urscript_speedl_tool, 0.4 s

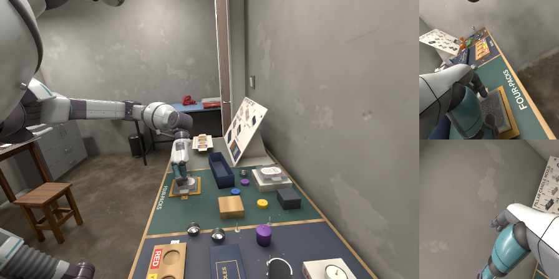R 40 -120 326, 73 5 68, 66 21 -72, 119, tips 21 -14 152, 30 130 154, 6 130 155. L -147 410 654, 0 100 -7, -15 7 99, 25, tips 24 -27 134, 25 -89 135, 8 -54 93. Camera 438, -3 34 94, 100 8 0

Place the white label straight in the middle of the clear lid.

speedl(in_tool([0.000, 0.000, 0.000, 0.00, 0.00, 0.00]), a=5) # right
rq_move(0) # right
set_thumb([0.000, 0.000, 0.000]) # right
set_index([0.000, 0.000, 0.000]) # right
set_middle([0.000, 0.000, 0.000]) # right
speedl(in_tool([0.003, -0.003, 0.002, 0.06, 0.03, -0.02]), a=5) # left
rq_move(202) # left
set_thumb([0.000, 0.000, 0.000]) # left
set_index([0.000, 0.000, 0.000]) # left
set_middle([0.000, 0.000, 0.000]) # left
